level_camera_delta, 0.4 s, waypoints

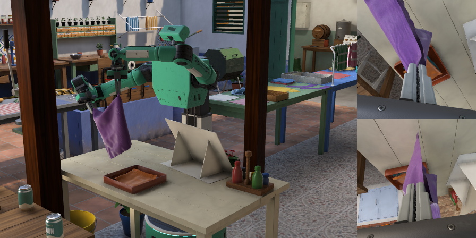R -511 596 2652, 45 77 -46, 72 0 69, 2. L -336 456 2510, 2 100 -8, 100 -2 8, 2. Base. Camera 887, 0 24 97, 100 1 0

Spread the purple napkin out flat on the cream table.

R488475508512490515499 L512512509503531499498 B500500500
